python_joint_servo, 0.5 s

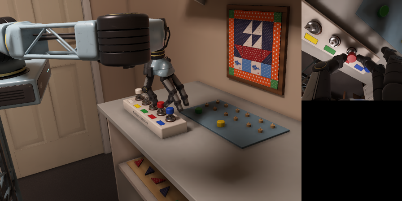R joints 49 88 84 124 -92 84 117, 582 87 100, 1 0 -100, 75 -67 0, 24, tips 0 -25 175, 30 94 176, 0 23 178, -30 98 175. Torso joints 571. Base. Camera 351 -1066 541, 15 93 -35, 98 -19 -8
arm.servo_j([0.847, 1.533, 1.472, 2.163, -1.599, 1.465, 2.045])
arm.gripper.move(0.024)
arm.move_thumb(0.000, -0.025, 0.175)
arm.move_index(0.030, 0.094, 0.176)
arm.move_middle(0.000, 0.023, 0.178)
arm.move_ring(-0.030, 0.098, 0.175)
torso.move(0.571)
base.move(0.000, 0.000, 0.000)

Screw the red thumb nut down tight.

arm.servo_j([0.848, 1.527, 1.480, 2.164, -1.591, 1.472, 2.820])
arm.gripper.move(0.009)
arm.move_thumb(0.000, -0.016, 0.172)
arm.move_middle(0.000, 0.008, 0.173)
arm.move_ring(-0.030, 0.097, 0.176)
torso.move(0.566)
